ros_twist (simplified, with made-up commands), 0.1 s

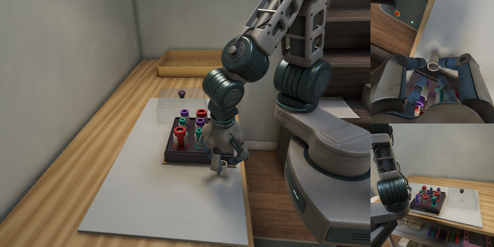R 350 -38 80, -3 -27 -96, 96 -29 5, 44, tips 0 -32 157, 32 0 157, 0 31 157, -31 0 157. Base. Camera 370 536 552, 12 -84 -52, -99 -12 -4

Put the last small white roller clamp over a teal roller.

twist: {linear: {x: -0.001, y: -0.001, z: -0.088}, angular: {x: 0.00, y: 0.00, z: 0.00}}
gripper: {position: 0.037}
thumb: {thumb_x: 0.000, thumb_y: 0.015, thumb_z: 0.000}
index: {index_x: -0.015, index_y: 0.000, index_z: 0.000}
middle: {middle_x: 0.000, middle_y: -0.019, middle_z: 0.000}
ring: {ring_x: 0.019, ring_y: 0.000, ring_z: 0.000}
cmd_vel: {linear: {x: 0.000, y: 0.000}, angular: {z: 0.00}}
